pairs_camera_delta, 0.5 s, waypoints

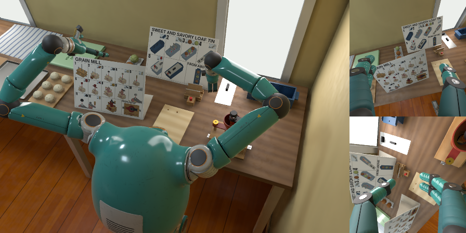R 171 -161 1434, 9 23 97, 4 97 -24, 48, tips 0 -33 146, 12 32 147, -12 32 146. L -355 -300 1332, 37 -17 91, 82 52 -24, 126, tips 0 75 145, 12 -74 147, -12 -74 147. Base. Camera 1338, -4 -63 -77

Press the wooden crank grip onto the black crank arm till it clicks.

done
